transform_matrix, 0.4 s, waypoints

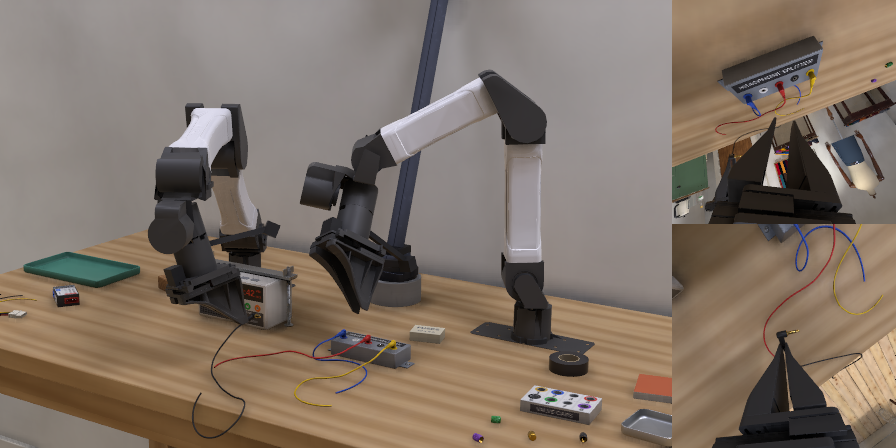R 415 -33 878, -9 28 -96, 42 88 22, 4. L 287 105 887, 65 19 -74, 27 85 45, 21. Camera 1723 987 1438, -81 -53 -24, -54 84 0
right matrix: -0.902 0.421 -0.093 0.415 0.382 0.881 0.280 -0.033 0.200 0.217 -0.956 0.878; gripper: 0.004
left matrix: -0.714 0.271 0.645 0.287 0.492 0.850 0.188 0.105 -0.497 0.452 -0.740 0.887; gripper: 0.021

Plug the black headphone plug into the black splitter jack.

right matrix: -0.752 0.640 -0.159 0.396 0.554 0.743 0.375 0.001 0.358 0.194 -0.913 0.877; gripper: 0.000
left matrix: -0.594 0.389 0.704 0.289 0.710 0.664 0.233 0.098 -0.377 0.638 -0.671 0.894
